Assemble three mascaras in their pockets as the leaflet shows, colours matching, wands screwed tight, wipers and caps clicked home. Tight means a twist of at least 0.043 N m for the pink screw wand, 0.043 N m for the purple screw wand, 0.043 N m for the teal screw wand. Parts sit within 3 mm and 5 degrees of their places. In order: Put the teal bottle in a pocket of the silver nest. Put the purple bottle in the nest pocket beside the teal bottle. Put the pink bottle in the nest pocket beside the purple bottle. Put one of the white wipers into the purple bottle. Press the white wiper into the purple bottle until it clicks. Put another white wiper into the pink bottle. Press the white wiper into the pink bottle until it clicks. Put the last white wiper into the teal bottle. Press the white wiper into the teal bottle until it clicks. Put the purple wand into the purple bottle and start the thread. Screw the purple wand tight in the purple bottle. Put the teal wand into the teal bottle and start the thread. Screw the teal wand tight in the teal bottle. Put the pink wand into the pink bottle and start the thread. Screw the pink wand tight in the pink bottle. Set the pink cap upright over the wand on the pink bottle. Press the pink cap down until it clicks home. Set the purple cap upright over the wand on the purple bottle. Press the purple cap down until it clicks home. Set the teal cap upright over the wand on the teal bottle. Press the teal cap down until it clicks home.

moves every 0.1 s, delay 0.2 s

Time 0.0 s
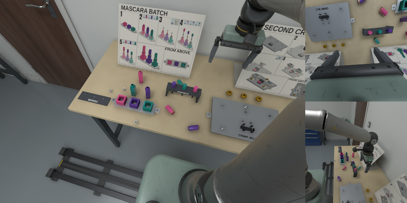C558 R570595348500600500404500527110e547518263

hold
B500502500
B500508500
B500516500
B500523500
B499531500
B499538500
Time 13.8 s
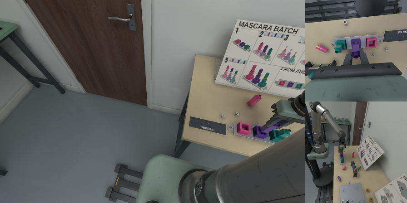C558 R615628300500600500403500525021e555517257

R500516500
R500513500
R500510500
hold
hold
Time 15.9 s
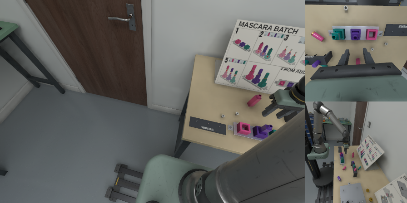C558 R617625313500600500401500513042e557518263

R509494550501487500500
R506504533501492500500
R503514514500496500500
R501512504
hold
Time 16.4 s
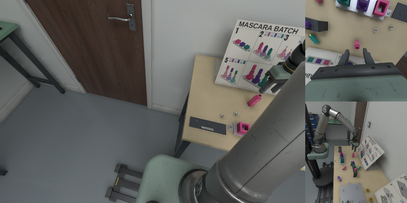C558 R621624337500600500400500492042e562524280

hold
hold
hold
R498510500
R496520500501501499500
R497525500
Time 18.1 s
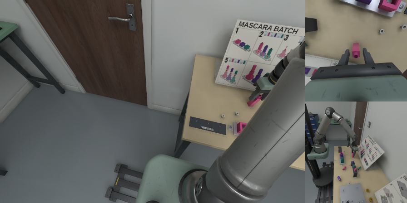C558 R620639338500600501400500492028e566528287

R500498499
R497490495500502499500
R492481488500505499500
R483478474500509500500
R475480461500512501500
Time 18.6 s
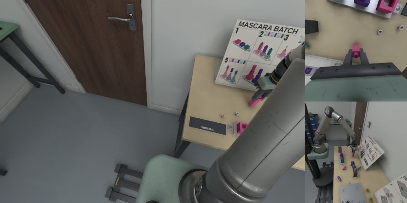C558 R619636336501600501400501494021e565527285

R471481456500512501500
R470483455499512500500
R471486455499513500500
R473491458499512501500
R482502473499507501500
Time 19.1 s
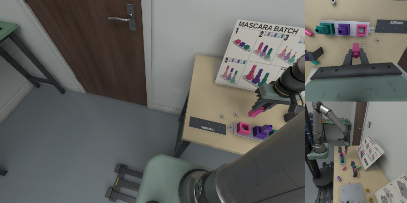C558 R605626314501600501401501516021e554518262

R492512489500503500500
R498511497
R500504499
R500501500
hold
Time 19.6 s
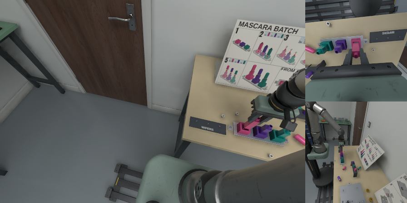C558 R599628304500600501403500526021e550516248

hold
hold
R500506501
R500513501499500501500
R500516500
R500516500
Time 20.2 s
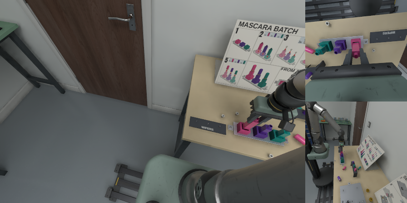C558 R599630305500600501403500525021e551516250

R500513500
R500510500
hold
R500501500
hold
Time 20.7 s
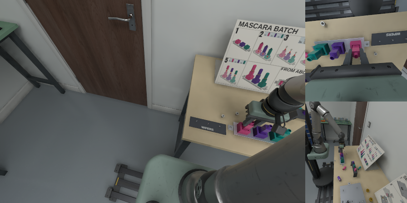C558 R599637304500600500403500525021e553517256

hold
R500500500500500500517
hold
hold
hold
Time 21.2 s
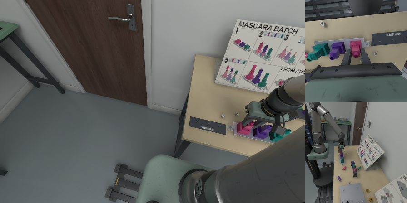C558 R599637305500600500403500526039e553517257

hold
hold
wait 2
R500488500500500500492
R500478504
R500484521
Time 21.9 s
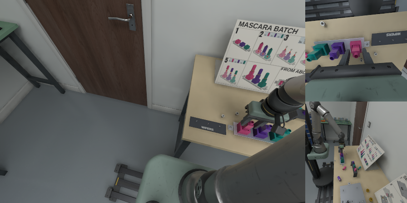C558 R599637305500600500403500526038e553517257

R501497540
R501512544
R500523535
R500526521
R500521507e502507522
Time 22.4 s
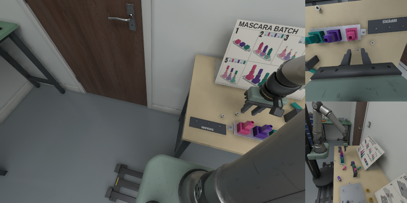C558 R599633318500600500403500525030e554518264

R500512500
hold
hold
hold
hold
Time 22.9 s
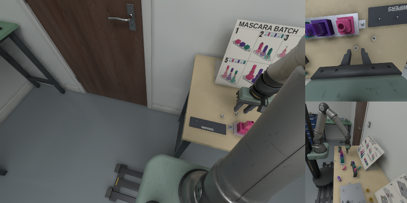C558 R599642324500600500403500525030e555521275

R500508500
R500514499
R501514500
R500510500
R500506500
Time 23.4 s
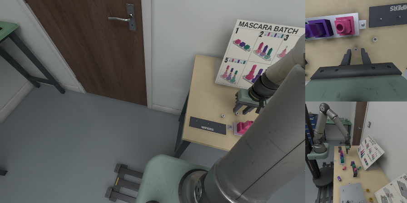C558 R599645323500600500403500526030e556522277

hold
R500501500
hold
hold
hold
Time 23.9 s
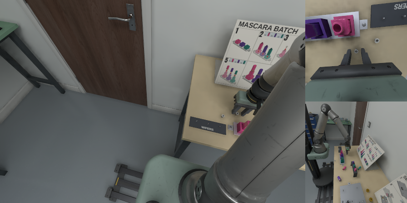C558 R599648324500600500403500525030e557523279

R500500500500500499470
hold
hold
hold
R501494499
R502483497
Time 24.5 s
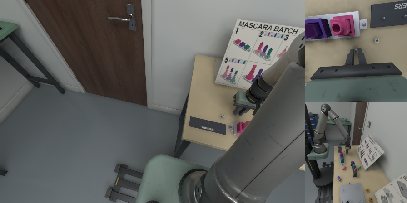C558 R599648324500600500403500526012e556523279

R506472490
R513465481
R519462472
R522465467
R524469466
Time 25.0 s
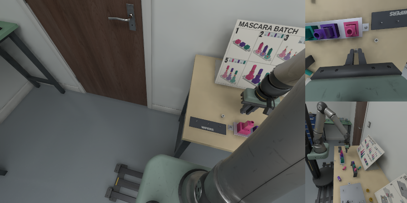C558 R602637319501600500403500525012e555519269

R524473466
R518485473
R509502485
R503511495
R501508499
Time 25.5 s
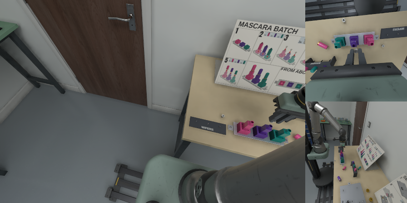C558 R614622302500600501403500525012e553517253

hold
hold
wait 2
R500502501
R500504501
R500505500
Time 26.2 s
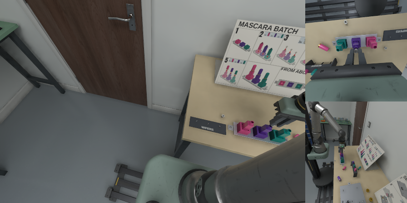C558 R615625300500600500403500525012e554517255

R500505499
R500505500
R500506500
R500506500
R500505500
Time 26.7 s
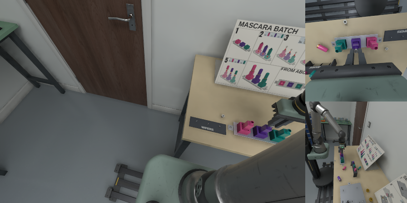C558 R615627300500600500403500526012e554517256

R500505500
R500506500
R500509500
R500511500
R500500500
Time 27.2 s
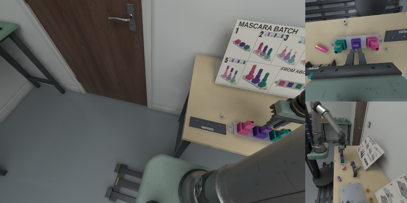C558 R615629301501600500403500525012e555517258

hold
hold
hold
hold
hold
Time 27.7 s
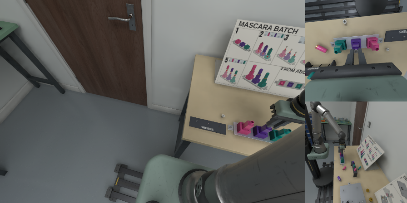C558 R615629301500600500403500525012e555517258

R500500500
R500502500
R500505500
R500507499
R500509499
R500511499499501501500
R500514499
R500516499
R501500500500500500500
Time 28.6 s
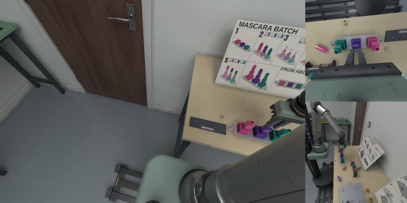C558 R615629301500600500403500526012e556517259

R500500500
hold
hold
hold
hold
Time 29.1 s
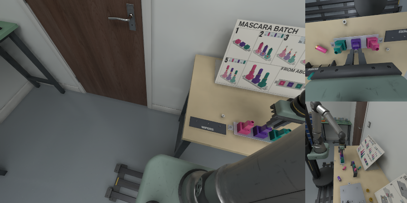C558 R615629300500600500403500526012e555517258

R500501500500500500510
hold
R500500500
hold
R500498500
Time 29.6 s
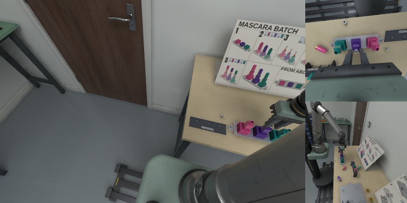C558 R615630300500600500403500526022e555517258

R500495500
R500493499
hold
R500499500
hold
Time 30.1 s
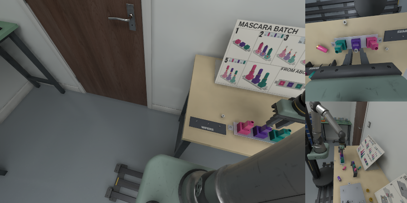C558 R615627300500600500403500526022e555517257

hold
R500500500500500500478
hold
hold
hold
hold
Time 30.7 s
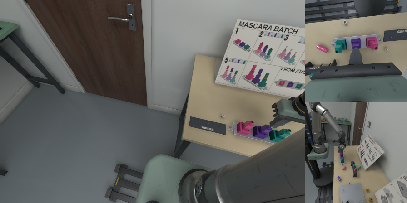C558 R615627300500600500403500526000e555517257

hold
R500501500
R500503500
R500505500
R500506500
R500506500
R500509500
R500511500
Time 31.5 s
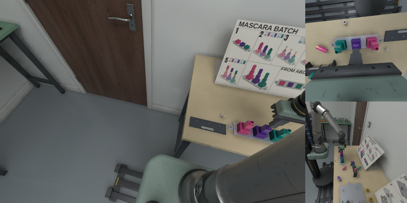C558 R615628300500600500403500526000e555517258

R500514500
R500516500
R501500500
R500500500
hold
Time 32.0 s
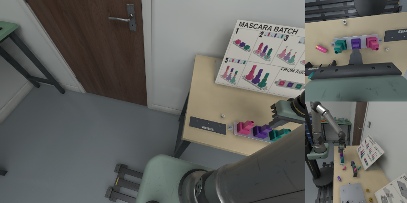C558 R615629300500600500403500526000e556517258

hold
hold
hold
R492491504500500500530
R483483510
R469486519
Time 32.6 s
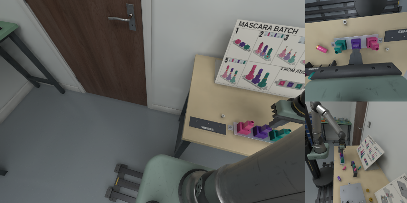C558 R615629300500600500403500526000e555517258

R456497528
R450507531
R451515530
R458527525500500500500
R467535520
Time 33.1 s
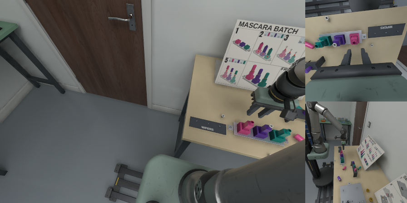C558 R596625312500600500403500526030e551516252

R481534511
R494526504
R499515500
R500506500
hold
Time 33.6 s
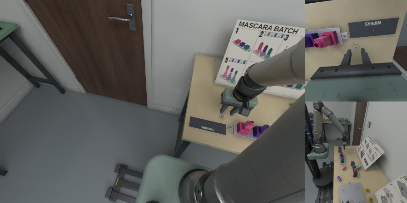C558 R581641320500600499403501526030e551518265

hold
R501506500
R501513501
R501514501
R501509500
